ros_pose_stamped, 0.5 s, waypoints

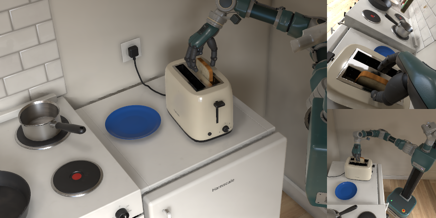R 460 -454 1070, -8 11 -99, 82 57 0, 49, tips 15 15 125, 24 79 126, 7 79 126, -10 41 66, -22 39 60. Camera 163 1082 2050, 23 -77 -59, -97 -24 -6
pose: {position: {x: 0.4600, y: -0.4544, z: 1.0698}, orientation: {x: -0.460, y: -0.885, z: -0.033, w: 0.061}}
gripper: {position: 0.0492}
thumb: {thumb_x: 0.0150, thumb_y: 0.0147, thumb_z: 0.1245}
index: {index_x: 0.0239, index_y: 0.0787, index_z: 0.1257}
middle: {middle_x: 0.0066, middle_y: 0.0790, middle_z: 0.1257}
ring: {ring_x: -0.0098, ring_y: 0.0408, ring_z: 0.0656}
little: {little_x: -0.0217, little_y: 0.0392, little_z: 0.0596}

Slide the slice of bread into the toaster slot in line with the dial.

pose: {position: {x: 0.4559, y: -0.4572, z: 1.1344}, orientation: {x: -0.459, y: -0.885, z: -0.049, w: 0.055}}
gripper: {position: 0.0500}
thumb: {thumb_x: 0.0151, thumb_y: 0.0143, thumb_z: 0.1247}
index: {index_x: 0.0239, index_y: 0.0784, index_z: 0.1258}
middle: {middle_x: 0.0066, middle_y: 0.0793, middle_z: 0.1257}
ring: {ring_x: -0.0098, ring_y: 0.0398, ring_z: 0.0658}
little: {little_x: -0.0215, little_y: 0.0393, little_z: 0.0598}
